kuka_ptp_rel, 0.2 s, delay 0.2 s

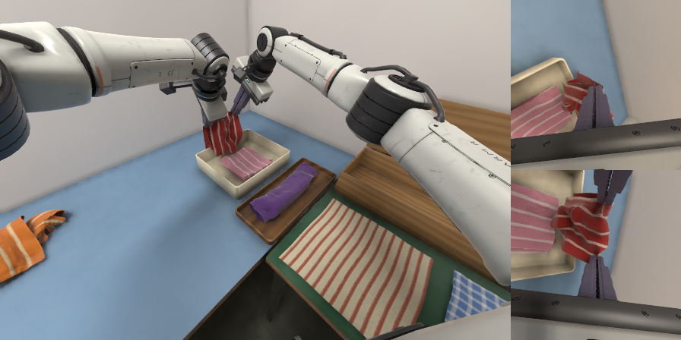R joints 95 11 -79 31 90 -66 -101, 768 -117 160, 49 31 -81, 70 41 58, 2. L joints 112 -11 -123 45 -83 63 163, 709 -15 160, 61 9 -78, 75 24 62, 2. Torso joints 222. Base. Head -15 42. Camera 151 -22 438, 72 -19 -67, -26 -97 0

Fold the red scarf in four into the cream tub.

R: PTP_REL {A1 0.00, A2 0.00, A3 0.01, A4 -0.05, A5 0.02, A6 0.00, A7 -0.05}
R: GRIP(4.5)
L: PTP_REL {A1 -0.03, A2 -0.06, A3 -0.02, A4 -0.07, A5 0.02, A6 0.01, A7 -0.01}
L: GRIP(0.0)
